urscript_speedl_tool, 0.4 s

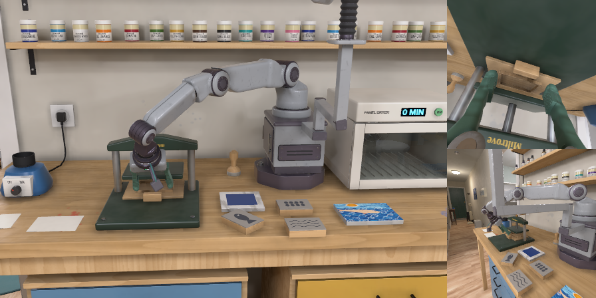R -188 404 1056, -2 79 61, -99 5 -10, 74. Camera 491, 0 28 96, 100 0 0

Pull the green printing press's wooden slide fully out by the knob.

speedl(in_tool([0.004, 0.006, 0.009, -0.01, -0.02, 0.08]), a=5)
rq_move(66)
